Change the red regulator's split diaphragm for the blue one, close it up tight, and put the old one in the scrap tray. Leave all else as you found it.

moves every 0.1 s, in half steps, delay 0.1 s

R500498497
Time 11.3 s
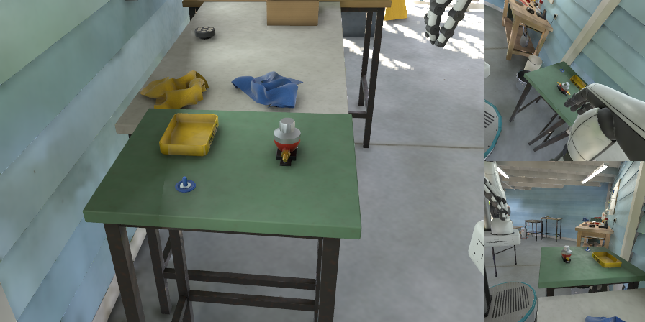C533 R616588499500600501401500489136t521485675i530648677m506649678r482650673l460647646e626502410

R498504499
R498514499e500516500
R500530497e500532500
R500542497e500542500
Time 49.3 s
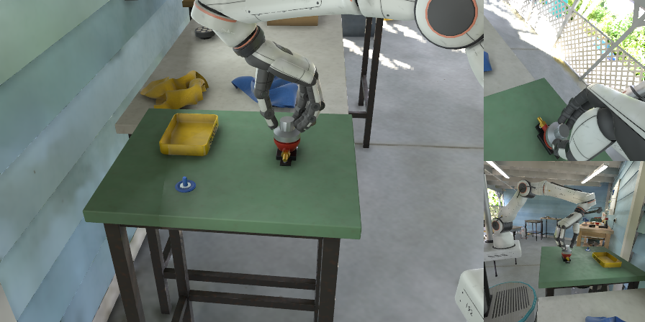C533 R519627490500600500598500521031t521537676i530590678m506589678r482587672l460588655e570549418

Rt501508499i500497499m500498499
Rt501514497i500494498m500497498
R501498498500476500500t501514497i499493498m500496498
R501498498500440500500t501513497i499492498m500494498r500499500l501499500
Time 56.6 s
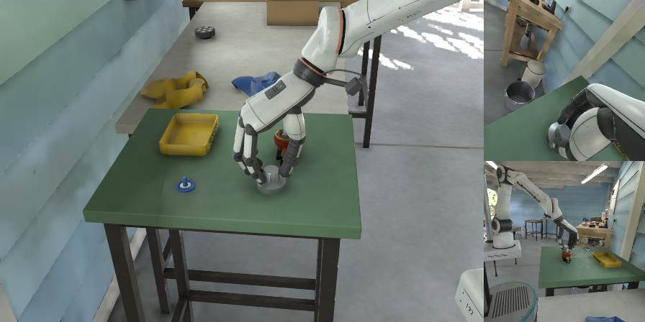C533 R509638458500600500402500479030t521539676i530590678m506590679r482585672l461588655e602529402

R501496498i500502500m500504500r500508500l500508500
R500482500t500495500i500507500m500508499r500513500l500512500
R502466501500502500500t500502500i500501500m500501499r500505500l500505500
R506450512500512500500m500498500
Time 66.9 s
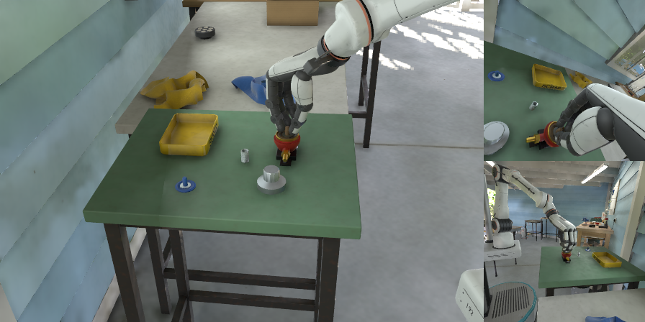C533 R520630490496600504431494572006t521553677i530581678m506580678r482581672l460582655e610526395

Rt500499500m500495500r500496500
Rt500502499i500498499m500501500r500495500
Rt501506499i500496500m500501500
Rr500497500
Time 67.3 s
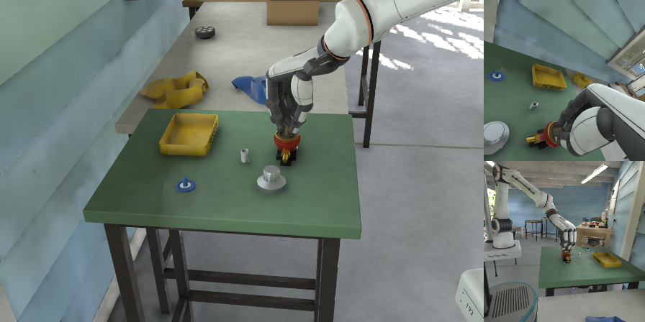C533 R520630490496600504431494572004t521553677i530581678m506576678r482576672l461576655e610526395

Ri500497499
hold
Rt500503499
Ri499496499
R500496500
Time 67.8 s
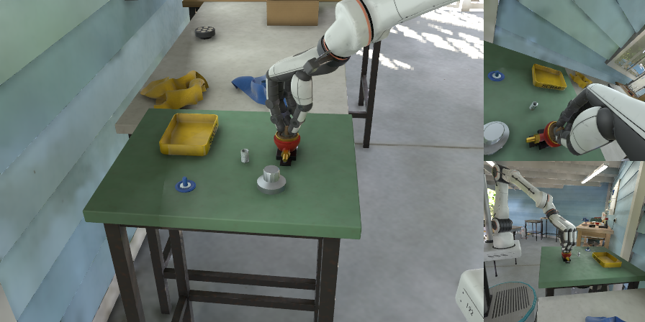C533 R520630490496600504431494572003t521555677i530581678m506577678r482574672l461576655e610526395

R494486501
R483474503
R455476507500498500500
R428484515500496500500
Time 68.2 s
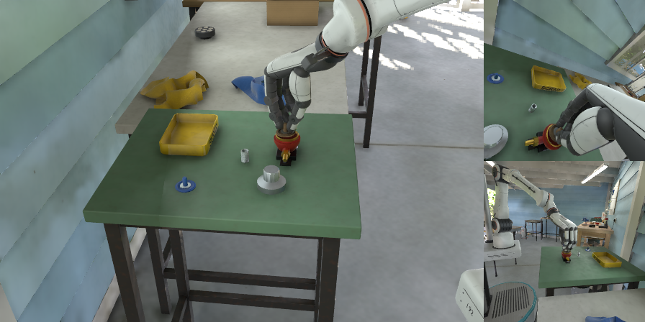C533 R518628490496600504431494572003t521554676i530580678m506577678r482574672l461576655e609527395

R407492520500494500500
R396496522502492501500
R392500521502492501500
R391502523500492503500
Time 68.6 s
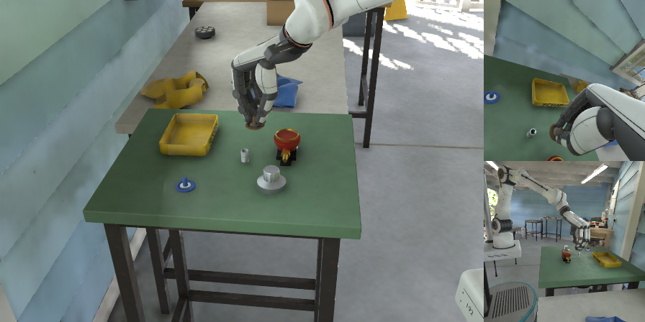C533 R500625495497600504428495569003t521554676i530580678m506577678r482574672l461576655e598530404

R391506523500492503500
R396510522502492504500
R406514519502492504500
R420516516
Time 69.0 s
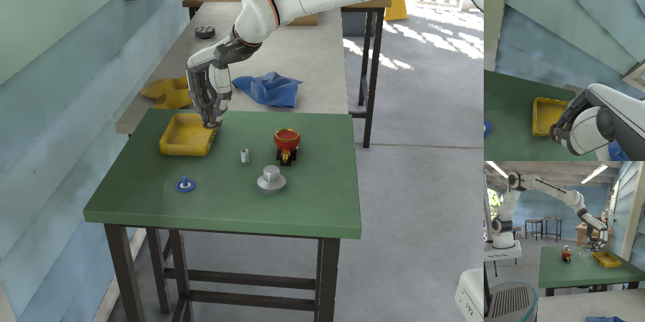C533 R476627500497600503424496565003t521554676i530580678m506577678r482574672l461576655e583540415

R443518511502498504500
R465518507502498504500
R486510502
hold
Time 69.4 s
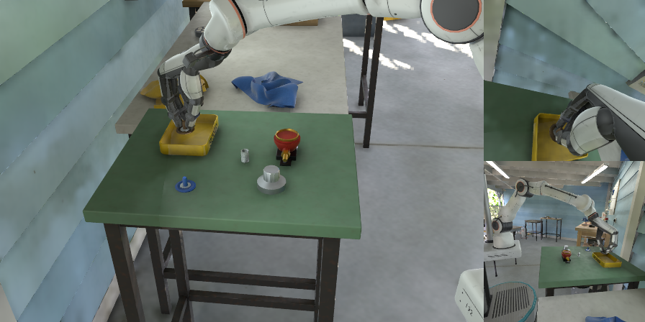C533 R462631503497600503422495563003t521554676i530580678m506577678r482574672l461576655e573549420

hold
hold
hold
hold
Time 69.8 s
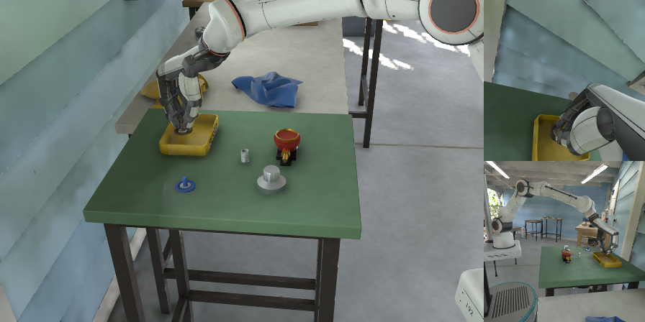C533 R462632503496600504422494562003t521554676i530580678m506577678r482574672l461576655e573549421

hold
R504494498
hold
hold
hold
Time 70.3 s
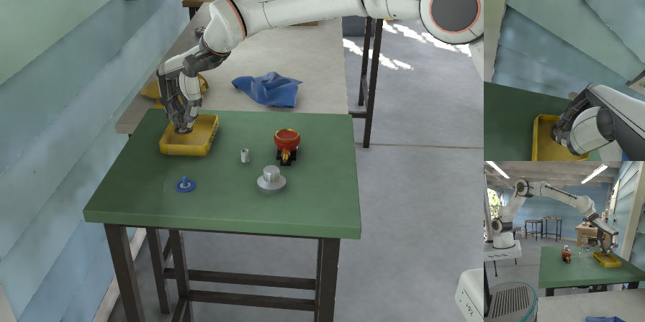C533 R462632503495600504422494562003t521554676i530580678m506577678r482574672l461576655e573549420

R502500504
R503502507
R504512505
R503520500
R504526498
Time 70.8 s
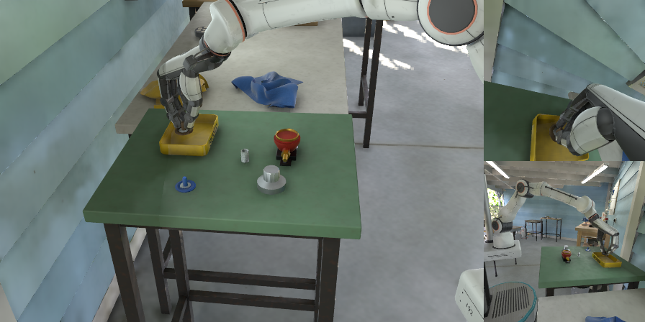C533 R462633504495600504422494562003t521554676i530580678m506577678r482574672l461576655e572549421

R501526498
R501524498
R502520497
R504508498
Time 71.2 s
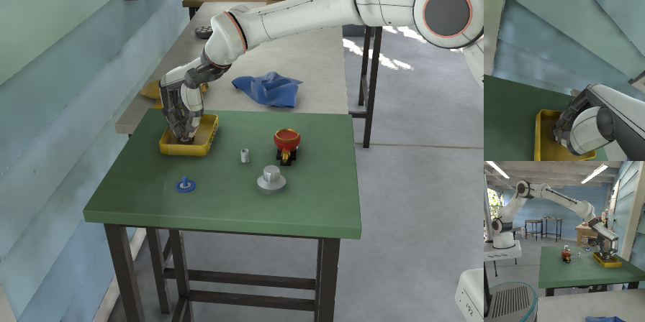C533 R462639504495600504422494562003t521554676i530580678m506577678r482574672l461576655e571551422

hold
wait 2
Rt501501500i500498500
Rt500499500i500499500
Ri500501500m500501500r500501500l500501500
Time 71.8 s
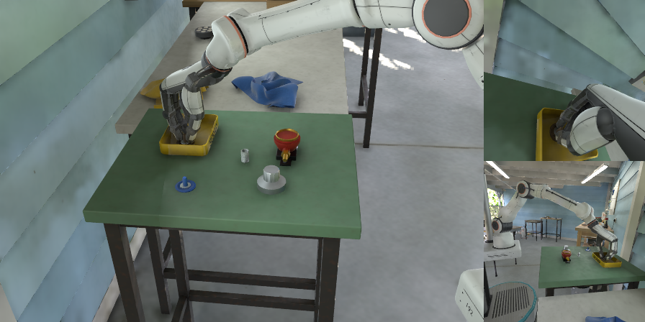C533 R462640504495600504422494562003t520554676i530581679m506577678r482574672l461576655e571551422

R501500498t500498500i500502500m500502500r500502500l500502500
Rt500498500i500503500m500503500r500503500l500503500
Rt500497500i500503500m500504500r500504500l500504500
Rt500496500
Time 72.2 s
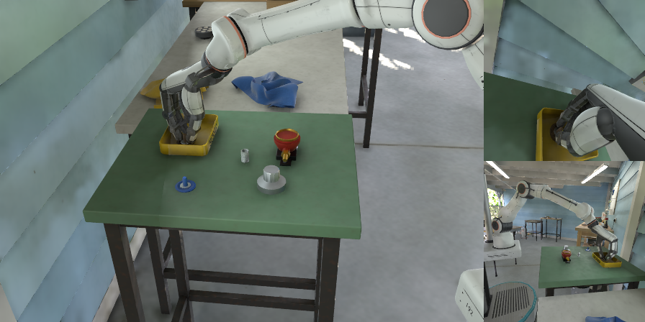C533 R462641504495600504422494563007t520553676i530582679m506579678r482575672l461578655e571551422

Rt500496500m500502500r500502500l500502500
Rt500496500
hold
R504488498t501492500i500504499m500506500r500509500l500509500
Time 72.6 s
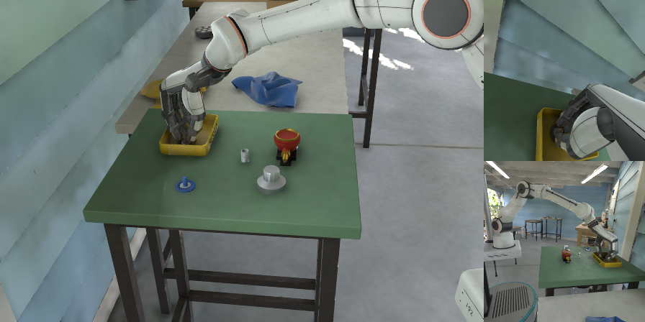C533 R462641504495600504422494562012t520549676i530584679m506582678r482578672l461581655e571551422

R504472498t502491500i500505499m500508500r500511500
R503456485500498500500t501495500l500509500
R505452462500496500500t500500501m500503500l500505500
R509458433500492500500
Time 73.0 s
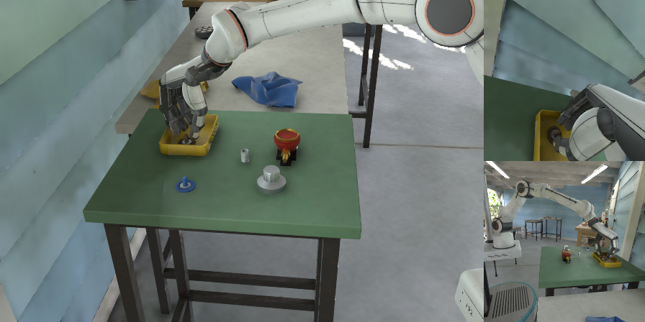C533 R463636503495600504422494562026t521541676i530589678m506589678r482588672l461590655e572549421

R513470406500486500500t500502500
R517484394500484500500
R518494385498482499500
R516498391498484499500
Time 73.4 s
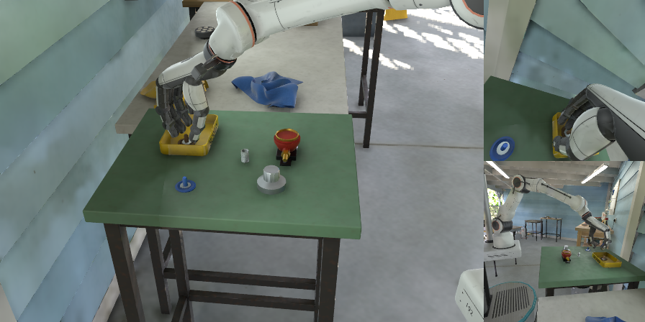C533 R465630485494600504417493555025t521543677i530589678m506589678r482589672l461593655e580540411

R514502404498486499500
R511508422498490499500
R508512447498494499500
R505512469497496498500
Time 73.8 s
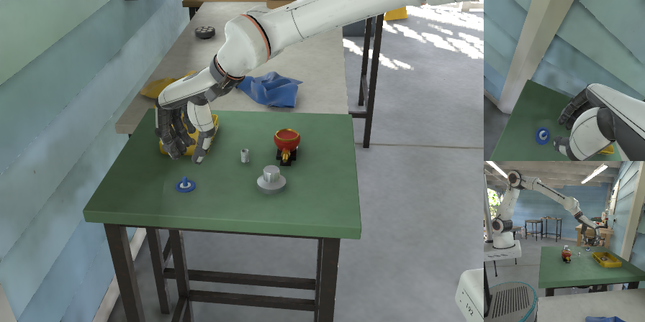C533 R467631464494600504412493546025t521544676i530589678m506589678r482589672l461593655e586534402

hold
hold
hold
hold
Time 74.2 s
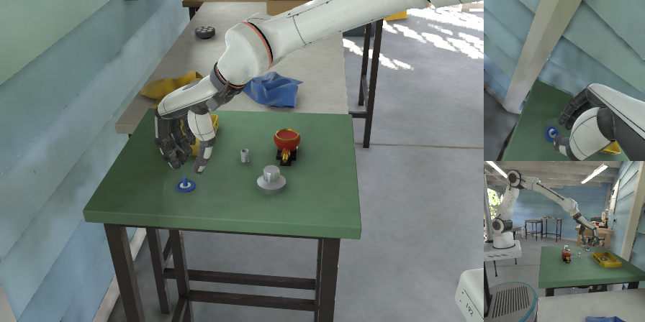C533 R468632460495600503411494545025t521544676i530589678m506589678r482589672l461593655e587534401

hold
hold
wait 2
R493502507
R486506512500500503500
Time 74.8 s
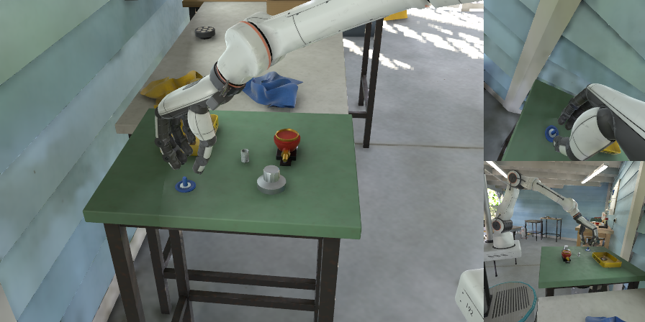C533 R468632460495600503411495545025t521544676i530589678m506589678r482589672l461593655e587534401

R489514509
R496518502t500502500i500498500m500498500r500498500l500497500
R501524498t500504500i500496500m500495500r500496500l500495500
R503526500l500495500
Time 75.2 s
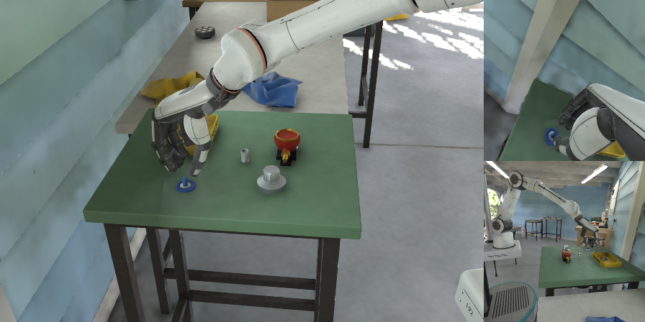C533 R465636462494600502411494545023t521544676i530588678m506588678r482588672l461591655e584535403

R503524500t500504500i500496500m500496500r500497500
R503518500t500502500i500499500m500500499
R502510497t500503500i500499500m500499500
Rt500499500
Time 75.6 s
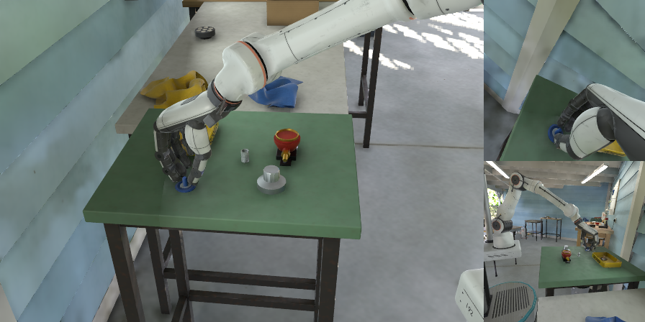C533 R465641462494600503411494545015t522549676i530585678m506584677r482585672l461588655e582536404

Rt500502499i500499499
Rt500501500i500499500m500499500r500499500l500498500
Rt500504500i500497500m500495500r500496500l500495500
Ri500498501l500495500
Rt500503500i500496500m500495500r500496500l500495500
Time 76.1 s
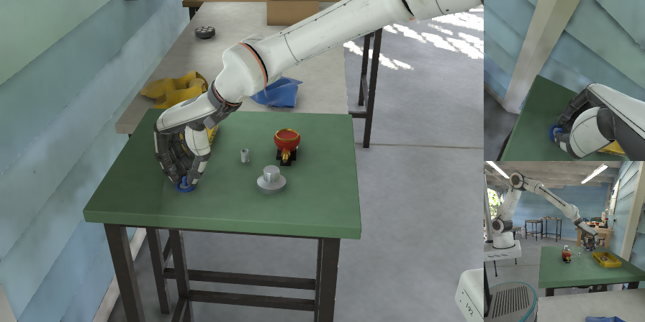C533 R465642462494600503411494545011t522551676i530583678m506582678r482583672l461585655e582536404

Rt500503500i500496500m500495500r500496500l500495500
Rt500503500i500495500m500495500r500496500l500495500
Rt500501500i500499500m500501500r500495500
Rt500503499i500499499m500502500
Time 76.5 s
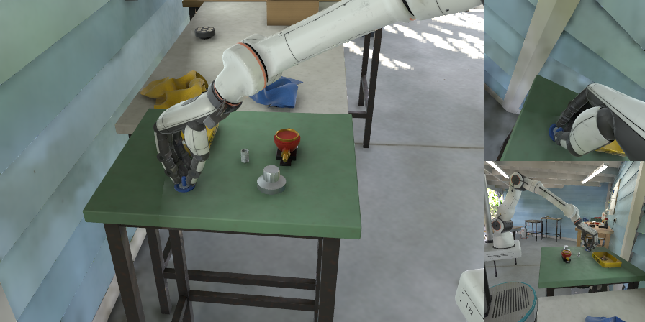C533 R465641462494600503411494545004t522553677i530580679m506575678r482578672l461579655e582536404

hold
Rt500505499i500496499m500498500r500497500l500497500
Rt500504499
Rl500498500
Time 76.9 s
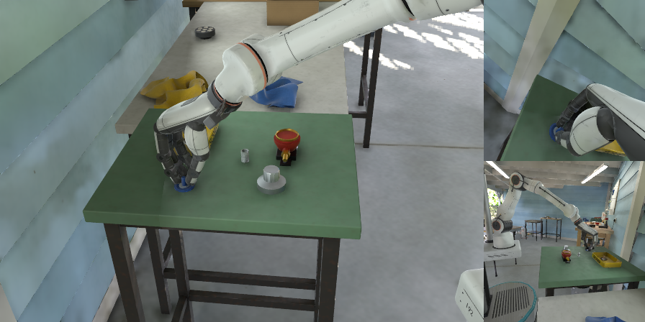C533 R465641462494600503411494545004t521554676i530581678m506577678r482574672l461577655e582536404

R503498500
R503496500
R504484501
R509470504500502500500
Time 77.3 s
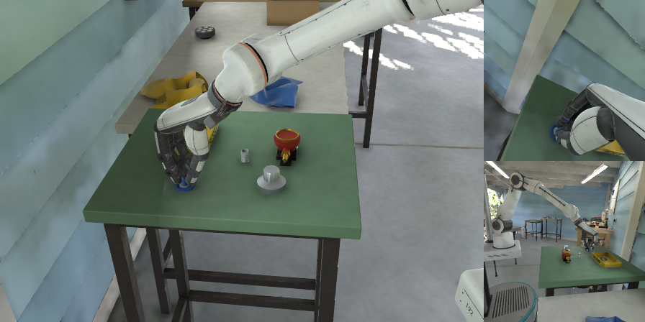C533 R465641462494600503411494545002t521554676i530580679m506575678r482572672l461575655e582536404

R528462513500504500500
R550462523500508500500
R569464534500512500500t502503500
R581468541500514497500
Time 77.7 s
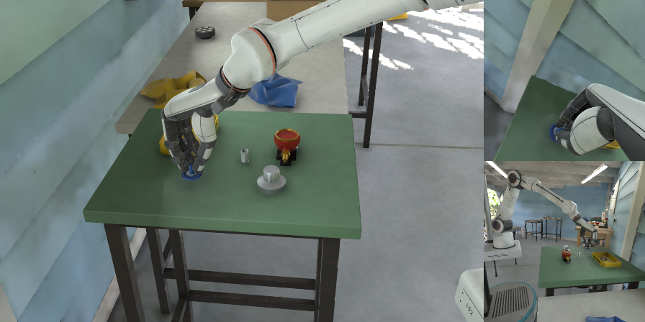C533 R471635465494600503412493548002t521554676i530580679m506575678r482572672l461575655e588533402

R587470543500516497500
R589474544500518500500
R589476544501518498500
R588480546500518497500
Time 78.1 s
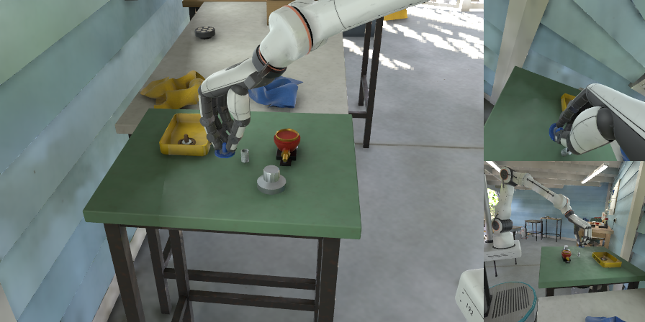C533 R489628474494600503419493558002t521554677i530580679m506575678r482572672l461575655e599529399

R588482546500518497500
R587486543501516498500
R578488539501514498500
R566494532500510497500
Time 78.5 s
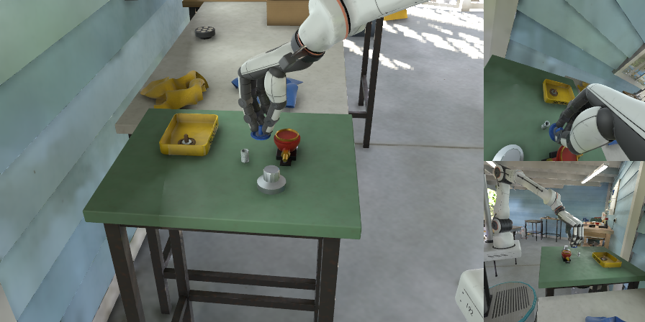C533 R508625484494600504427493568002t521554677i530580679m506575678r482572672l461575655e608527395

R549500525500506497500
R534504517501504498500
R517504507
hold
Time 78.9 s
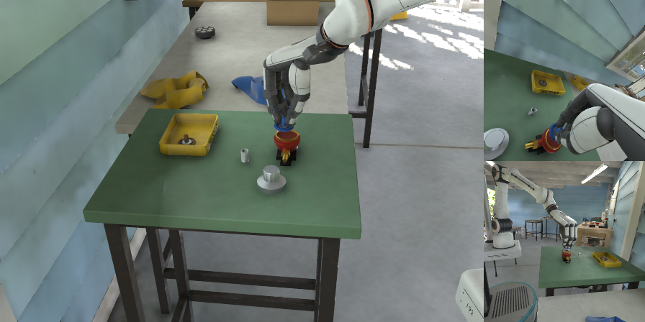C533 R519624490495600504431493572002t521554677i530580679m506575678r482572672l461575655e611526393

R500498500
hold
R501500498
R503510500
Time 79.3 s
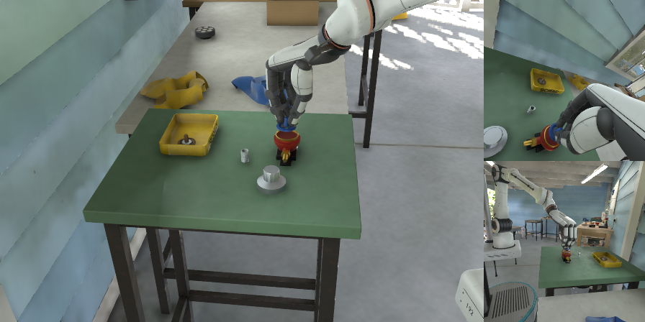C533 R520625490495600505431494572002t521554677i530580679m506575678r482572672l461575655e611526393

R502520501
R502522501
R503516500501500498500
R501512498
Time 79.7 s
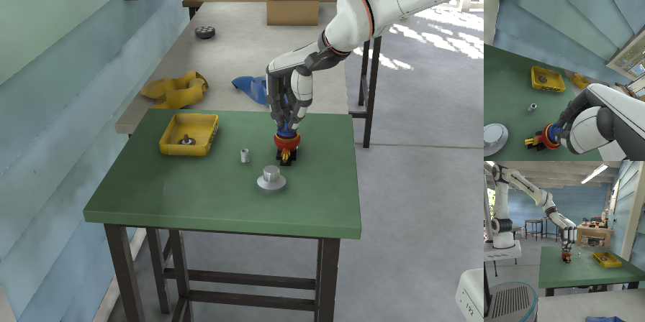C533 R520628490496600504431494572002t521554677i530580679m506575678r482572672l461575655e610526395

R501510498500500500500
hold
hold
hold
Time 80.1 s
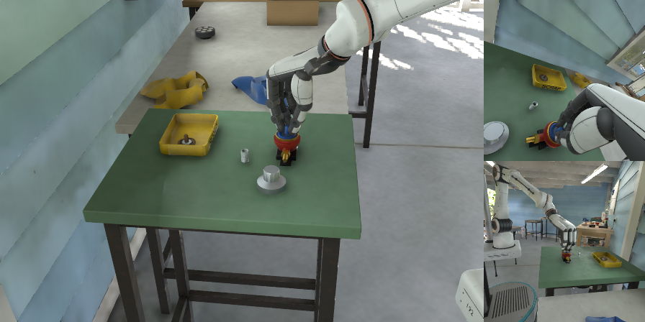C533 R520630490496600505431494572003t522554677i530580678m506575678r482572672l461575655e610526395

Rt501502499i500498499
Rt501500500i500499500
Rt500499500i500501500m500501500r500501500l500501500
Rt500498500i500502500m500502500r500502500l500502500
Rt500498500i500503500m500503500r500503500l500503500
Rt500497500i500503500m500504500r500504500l500504500
Rt500496500i500503500m500507500r500509500l500508500
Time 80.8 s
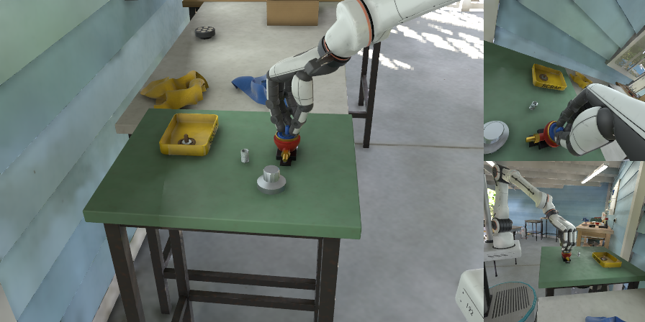C533 R520631490496600504431494572007t522552677i530582678m506577678r482574672l461576655e610526395

Ri500501499r500509500l500508500
Rt499497500l500507500
Ri499499500l500504500
R501490498t499493500i499504500m500505500r500505500l500507500
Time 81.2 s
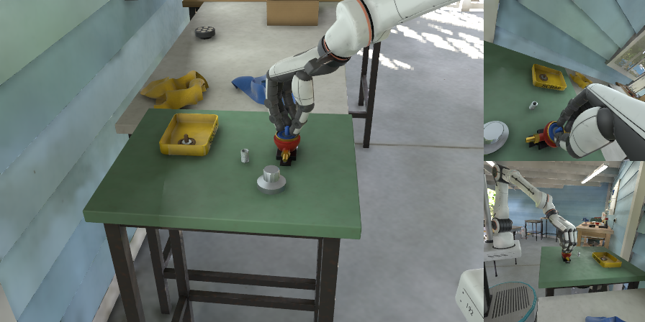C533 R520630490496600505431494572013t522550677i530584678m506584678r482584672l461585655e610526395

R501474498t499491500i500505500m500505500r500506500l500506500
R492460497m500505500l500505500
R479456495500498500500t500496500i500505500m500505500r500505500l500505500
R457472489500492500500
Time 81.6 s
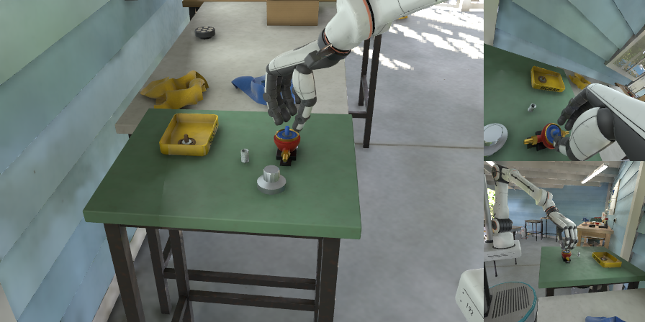C533 R520626490496600504431494572025t521542677i530589678m506589678r482589672l461592655e611526394

R430500482500488500500
R417524478500488500500
R422538479500488500500
R440540484499490502500
